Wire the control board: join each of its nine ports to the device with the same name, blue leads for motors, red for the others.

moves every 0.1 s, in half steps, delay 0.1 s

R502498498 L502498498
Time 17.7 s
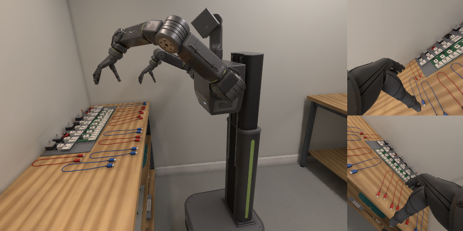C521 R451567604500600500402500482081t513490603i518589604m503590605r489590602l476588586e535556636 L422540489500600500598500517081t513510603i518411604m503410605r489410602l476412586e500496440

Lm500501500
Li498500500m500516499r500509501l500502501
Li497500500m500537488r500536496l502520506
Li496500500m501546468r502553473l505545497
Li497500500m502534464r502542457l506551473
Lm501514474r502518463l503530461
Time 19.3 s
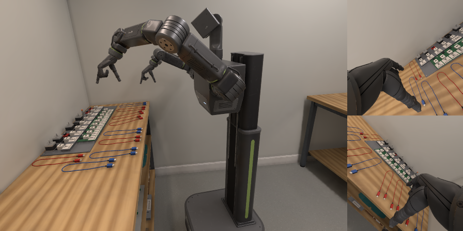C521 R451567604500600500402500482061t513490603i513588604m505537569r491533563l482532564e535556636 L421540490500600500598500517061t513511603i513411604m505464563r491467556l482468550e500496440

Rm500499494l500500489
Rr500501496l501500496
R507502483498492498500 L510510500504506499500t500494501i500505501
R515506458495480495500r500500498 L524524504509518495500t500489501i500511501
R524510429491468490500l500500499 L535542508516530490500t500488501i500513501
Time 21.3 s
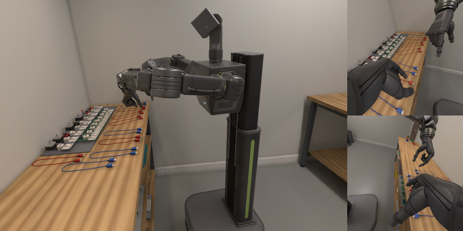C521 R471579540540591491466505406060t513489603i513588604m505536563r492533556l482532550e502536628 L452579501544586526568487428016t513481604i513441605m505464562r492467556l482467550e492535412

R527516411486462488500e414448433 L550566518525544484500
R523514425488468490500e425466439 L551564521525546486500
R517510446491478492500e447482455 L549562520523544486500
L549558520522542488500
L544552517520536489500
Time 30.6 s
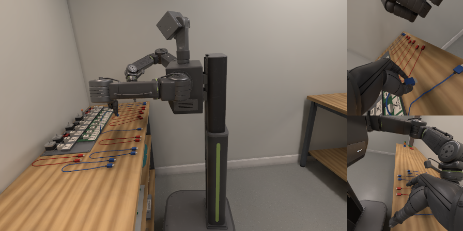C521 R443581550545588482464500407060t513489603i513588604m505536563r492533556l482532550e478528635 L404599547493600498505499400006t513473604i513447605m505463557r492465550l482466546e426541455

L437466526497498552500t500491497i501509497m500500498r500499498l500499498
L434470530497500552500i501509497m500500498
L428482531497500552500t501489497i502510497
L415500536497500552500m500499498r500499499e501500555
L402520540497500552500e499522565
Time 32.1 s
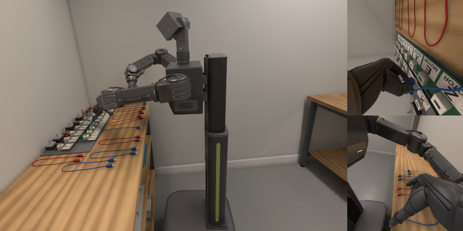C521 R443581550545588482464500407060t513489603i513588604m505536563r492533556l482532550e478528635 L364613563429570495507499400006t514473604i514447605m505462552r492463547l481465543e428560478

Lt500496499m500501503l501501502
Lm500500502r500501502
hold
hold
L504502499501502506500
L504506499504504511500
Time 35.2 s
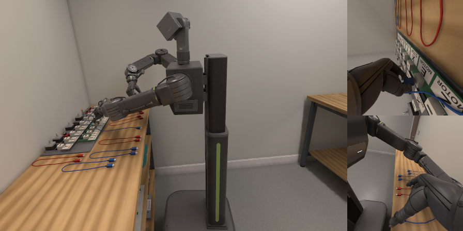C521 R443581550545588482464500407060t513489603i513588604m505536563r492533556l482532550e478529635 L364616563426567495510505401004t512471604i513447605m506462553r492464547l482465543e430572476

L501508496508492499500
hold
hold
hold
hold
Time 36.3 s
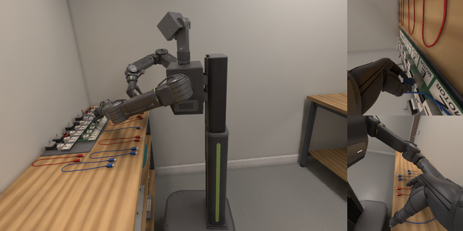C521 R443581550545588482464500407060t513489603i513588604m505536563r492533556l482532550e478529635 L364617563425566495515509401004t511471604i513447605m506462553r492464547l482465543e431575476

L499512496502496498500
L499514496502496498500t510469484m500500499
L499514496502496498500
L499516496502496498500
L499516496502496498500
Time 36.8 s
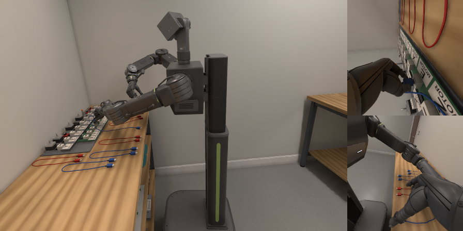C521 R443581550545588482464500407060t513489603i513588604m505536563r492533556l482532550e478529635 L365617563425566495517511402004t510471604i513447605m506462552r492464547l482465543e432576476

L499518496
hold
hold
Lt511469483i507531483
hold
hold
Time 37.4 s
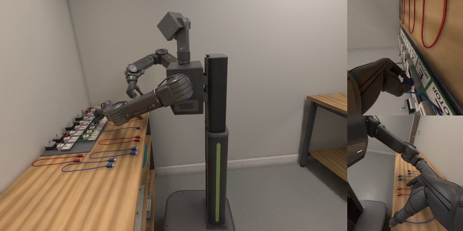C521 R443581550545588482464500407060t513489603i513588604m505536563r492533556l482532550e478529635 L365618563426567494518512402004t510471604i513447605m506462552r492464547l482465543e432577477

L499506496
L499502496
L499496496t512469483
L501494496
L501494496
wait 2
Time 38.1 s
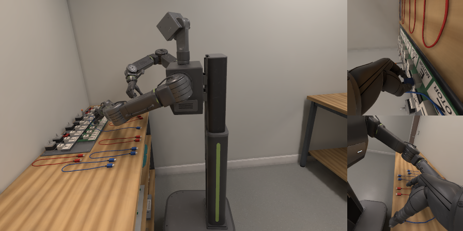C521 R443581550545588482464500407060t513489603i513588604m505536563r492533556l482532550e478529635 L364618563426567494518511402004t513471604i513447605m506462552r492464547l482465543e432577476

hold
Lt506483494i503517494
Lt499500500i500501500
Lt500501500i500499500
Lt500501500i499499500
Lt501502500i500499500
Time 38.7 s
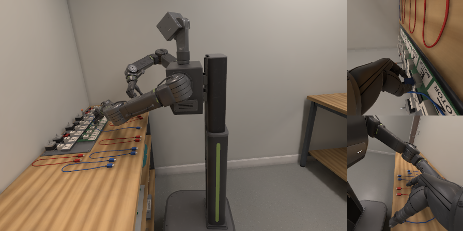C521 R443581550545588482464500407060t513489603i513588604m505536563r492533556l482532550e478529635 L364618563426567494518511402007t512473604i513445606m506462552r492464547l482465543e432577476

L502498498i500498500
Lt500508500i500494500m500501504r500500501l500501502
Lt500507500i500494499m500502506r500502505l500502503
Li500497500m500501507r500501504l500502505
Li500501500m500500505l500500503
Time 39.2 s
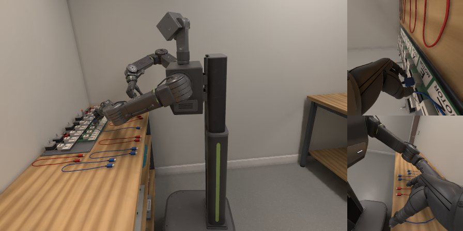C521 R443581550545588482464500407060t513489603i513588604m505536563r492533556l482532550e478529635 L364617563426567494518511402017t513481604i513438605m506464558r492465551l482467546e432577476

Lm500500504r500502503l500500502
Lr500502503l501500501
L514488498l501500501
L533470499r500500501l500500501
L552450492r500499501l500500501
L564438480
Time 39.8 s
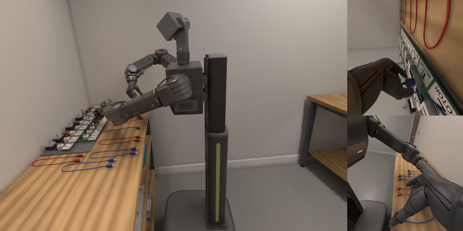C521 R443581550545588482464500407060t513489603i513588604m505536563r492533556l482532550e478529635 L366616563426567494518511402017t513481604i513440605m506464562r492467554l482467549e432577475

L570428459
L573420437l500500501e486470415
L575422425501502494500
L577432426501502482500
L573454441501504470500
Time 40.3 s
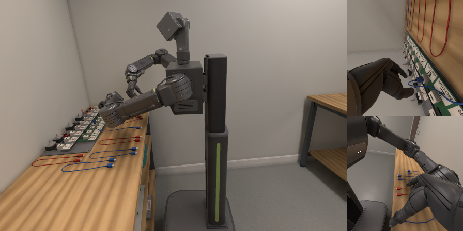C521 R443581550545588482464500407060t513489603i513588604m505536563r492533556l482532550e478529635 L379603555426567494518512402017t513481604i513440605m506464562r492466555l482467550e429573461

L561478462501504460500
L552496480501506456500
L544504489502506454500
L542508493502506454500
L540510492502506454500
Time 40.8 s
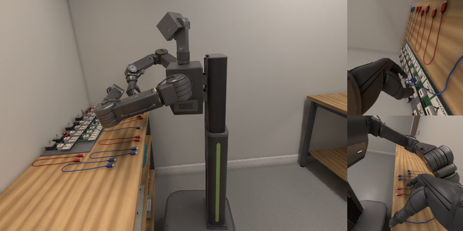C521 R443581550545588482464500407060t513489603i513588604m505536563r492533556l482532550e478529635 L392598548445583497517508402017t513481604i513440605m506464562r492466555l482467550e429568452

L542510493502506452500
L542510493504506452500
L542510493504506452500
L540512492504506454500
L539512494504506454500
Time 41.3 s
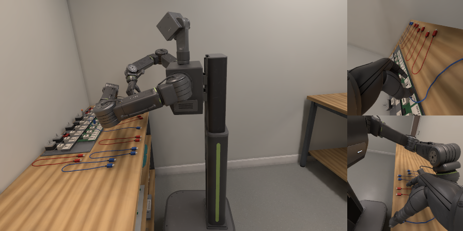C521 R443581550545588482464500407060t513489603i513588604m505536563r492533556l482532550e478529635 L400601547474597500516505401017t513481604i513440605m506464562r492466555l482467550e429568451

L539512494504506454500
L541512495504506454500
L541512495504506454500e503514505
L541514495504506454500
L539514494502506454500
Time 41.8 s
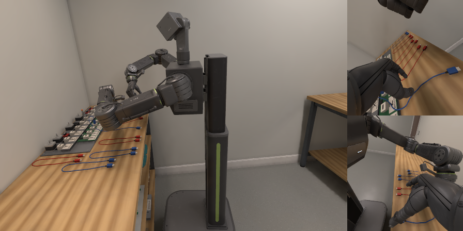C521 R443581550545588482464500407060t513489603i513588604m505536563r492533556l482532550e478529635 L409604546505600503513502401017t513481604i513440605m506464562r492466555l482467550e430571451

L540514492502506454500
L540514492502506454500
L540516492504506454500
L541516495504506454500
L541516495504506454500e510528512
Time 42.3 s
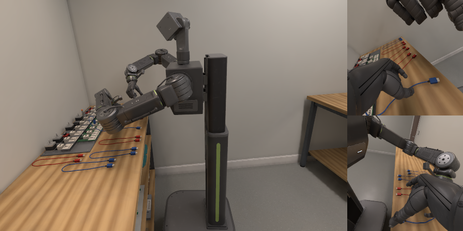C521 R443581550545588482464500407060t513489603i513588604m505536563r492533556l482532550e478529635 L418607545537593503509500400017t513481604i513440605m506464562r492466555l482467550e431576453

L541516495504506454500e507518509
L539522494503506456500e507516509
L536534494502506462500e509520510
L527546494501504470500e506518511
L517558497e506518511
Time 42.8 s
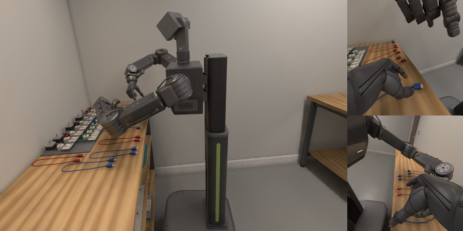C521 R443581550545588482464500407060t513489603i513588604m505536563r492533556l482532550e478529635 L426611545563577503505500400017t513481604i513440605m506464562r492466555l482467550e433580454

L509552497e505514509
L504534499
hold
hold
hold
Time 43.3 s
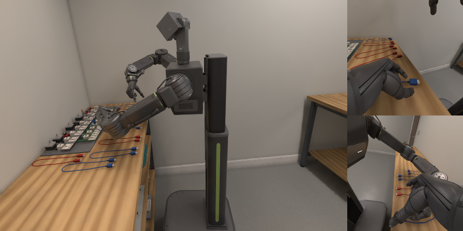C521 R443581550545588482464500407060t513489603i513588604m505536563r492533556l482532550e478529635 L428619544569572503504500400017t513481604i513440605m506464562r492466555l482467550e434583455

hold
L498500510500512500500e493488531
L496500522500524500500e486476562
L494498534500536500500e485464591
L494498537500538500500e486460605
L496498534500536500500e491454602
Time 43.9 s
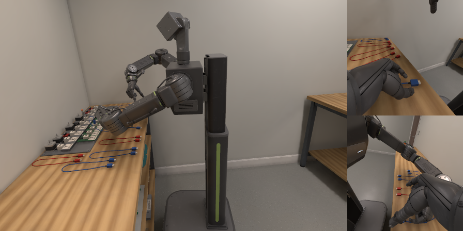C521 R443581550545588482464500407060t513489603i513588604m505536563r492533556l482532550e478529635 L428619548569572494491500400017t513481604i513440605m506464562r492466555l482467550e432579467

L498496526500530502500e493454590
L497496516e498468559
Le499480532
hold
hold
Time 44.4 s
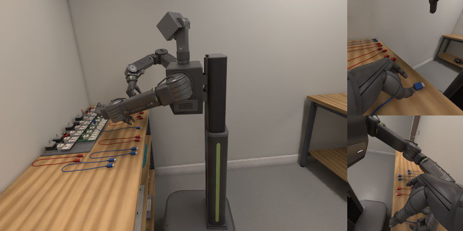C521 R443581550545588482464500407060t513489603i513588604m505536563r492533556l482532550e478529635 L427619552567572483476500403017t513481604i513440605m506464562r492466555l482467550e431573478

hold
hold
L521516495
L540534490500500498500
L549544488
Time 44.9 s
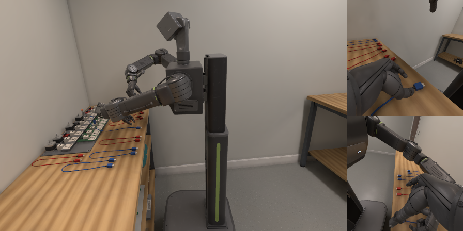C521 R443581550545588482464500407060t513489603i513588604m505536563r492533556l482532550e478529635 L428620552567572483475500403017t513481604i513440605m506464562r492466555l482467550e431573478

L544540489
L530528491
L519516495
hold
L505502497
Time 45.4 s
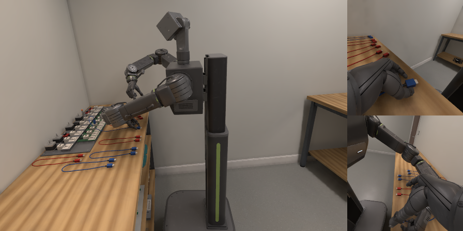C521 R443581550545588482464500407060t513489603i513588604m505536563r492533556l482532550e478529635 L434627550568572483475500403017t513481604i513440605m506464562r492466555l482467550e432578473

hold
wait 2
Lt500498500i500503500
L501500496502498502500t500496500i500505500
Lt500496500
Lt500496500i500505500
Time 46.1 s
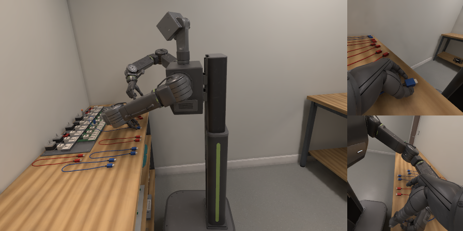C521 R443581550545588482464500407060t513489603i513588604m505536563r492533556l482532550e478529635 L434627550567572483476500403013t513479604i513444605m506464562r492466555l482467550e432578473

Lt499496500i500505500
L502498498500500500500t499496500i500505500
Lt499496500i500506500
L500496498t499498499i500504499
L502476498t500494498i501508497m500500499r500500499l501500499
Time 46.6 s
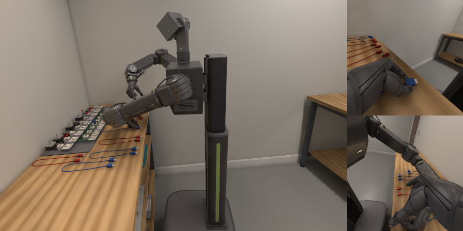C521 R443581550545588482464500407060t513489603i513588604m505536563r492533556l482532550e478529635 L434627550567572484476500403007t513476605i513448606m506464562r492466555l482467550e432578472

L503454496t501491497i502509496m500500497r500500497l501500498
L503436496t501494498i501504498e486466486
L503434496t500495499i500503499m500500497l500500498e486464488
L500450498i500504499m500500498r500500498l500500498
L502472498m500500498r500499498
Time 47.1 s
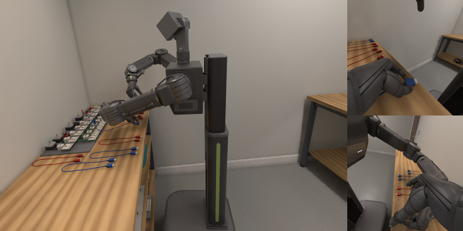C521 R443581550545588482464500407060t513489603i513588604m505536563r492533556l482532550e478529635 L434618550567572484476500403007t513476604i513448605m506464558r492466552l482467548e430574470

Lt501496499
hold
hold
L483488491500498510500
L464478482502496523500
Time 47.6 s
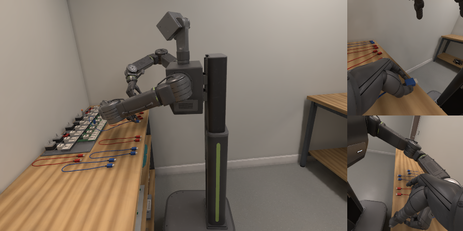C521 R443581550545588482464500407060t513489603i513588604m505536563r492533556l482532550e478529635 L434616550567573484476500403007t513476604i513449605m506464557r492466551l482467547e429572469

L443466474504494535500
L434460469505494543500
L429458466504492547500
L429456466504492549500e489440454
L427456465504492549500e491438458
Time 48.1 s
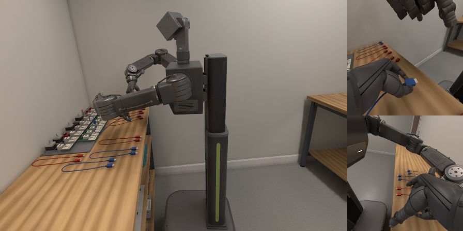C521 R443581550545588482464500407060t513489603i513588604m505536563r492533556l482532550e478529635 L420609544545589489481497402007t513476604i513449605m506464557r492466551l482467546e427562461

L426456467504492549500
L427458465504494547500
L426458467506494548500
L429458466506494548500
L427460465506492550500
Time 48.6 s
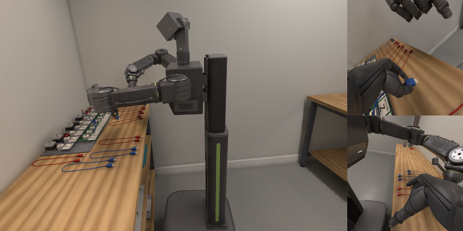C521 R443581550545588482464500407060t513489603i513588604m505536563r492533556l482532550e478529635 L406602539517598493487495401007t513476604i513449605m506464557r492466551l482467546e426554454

L427460465504492549500e506462463
L426462467504492549500e508462465
L423468465504492549500e507466469
L417476464504492547500
L409486461504492547500
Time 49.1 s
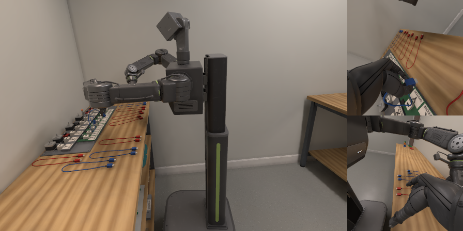C521 R443581550545588482464500407060t513489603i513588604m505536563r492533556l482532550e478529635 L388595532481598496495495400007t513476604i513449605m506464557r492466551l482467546e428545445

L402496457504492549500t500495499l500499499
L394508454504492549500t500494499i501506499
L389518451506494550500t500493498i501507498m500499499r500499499l500499499
L381526448506492550500t501492498i501508498m500499498r500499498l500500498e499528492
L379534447506492550500t501491498i501509497m500500498l500500498
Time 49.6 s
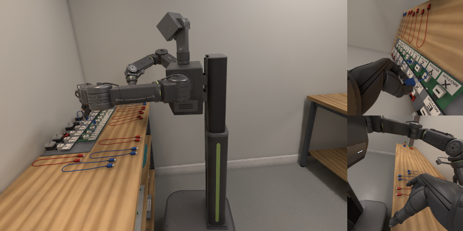C521 R443581550545588482464500407060t513489603i513588604m505536563r492533556l482532550e478529635 L368595524453588498500497400007t513475604i513449605m506463556r492465550l482466545e428547442

L381540450504492547500t501490498i502510497m500500498r499499498
L388546453503494545500m500500498l500499499
L411556463502494537500t501490497
L438564473502496527500m500499499r500500499
L466566484
